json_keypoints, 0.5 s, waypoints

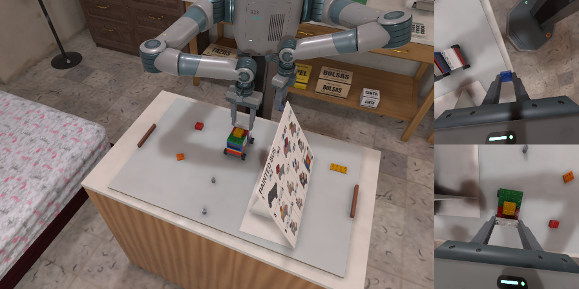R 544 -110 993, 1 0 -100, -38 -92 0, 62. L 419 53 989, 0 0 -100, -83 56 0, 30. Base. Camera 1431 -166 1876, -66 -4 -75, -3 100 -2
{"right": {"points": [542.8, -109.3, 1113.0, 559.4, -71.5, 993.0, 527.8, -147.5, 992.9]}, "left": {"points": [418.3, 53.6, 1109.5, 397.7, 67.5, 989.4, 439.4, 39.2, 989.5]}, "base": [0.0, 0.0, 0.000]}

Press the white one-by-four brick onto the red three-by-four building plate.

{"right": {"points": [543.4, -109.7, 1118.9, 557.2, -76.3, 998.8, 529.5, -143.2, 998.9]}, "left": {"points": [419.7, 53.4, 1109.4, 403.1, 64.5, 989.4, 436.7, 41.7, 989.5]}, "base": [0.1, 0.1, 0.000]}
